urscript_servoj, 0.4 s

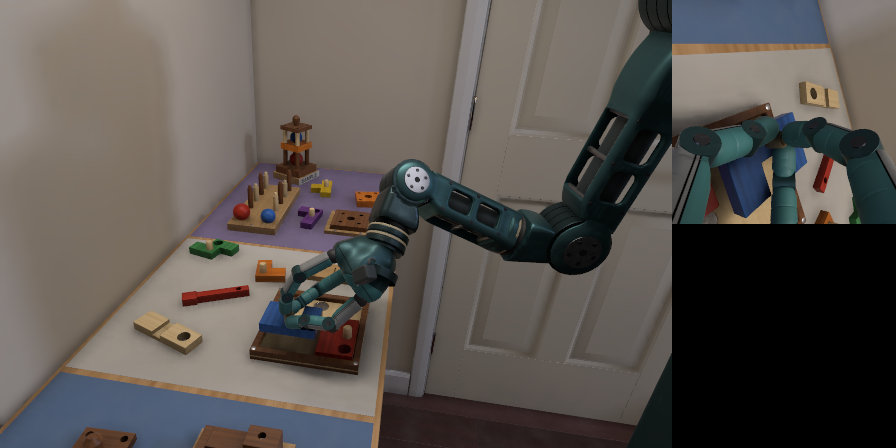R joints -56 6 108 41 -88 36, 263 456 74, 29 80 -53, 90 -5 42, 7, tips 0 -14 152, 7 4 149, -12 7 152. Torso joints 715. Base. Camera -198 695 477, 74 -49 -45, -54 -84 4
servoj([-0.9798, 0.1040, 1.8790, 0.7169, -1.5380, 0.6343])
rq_move(242)
set_thumb([0.000, -0.014, 0.152])
set_index([0.007, 0.004, 0.149])
set_middle([-0.012, 0.007, 0.152])
set_torso([0.715])
set_base([0.000, 0.000, 0.0000])

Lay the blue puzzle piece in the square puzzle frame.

servoj([-0.9771, 0.0991, 1.8438, 0.7224, -1.5106, 0.6038])
rq_move(255)
set_thumb([0.000, -0.008, 0.149])
set_index([0.006, 0.004, 0.149])
set_middle([-0.004, 0.001, 0.147])
set_base([0.000, 0.000, -0.0006])
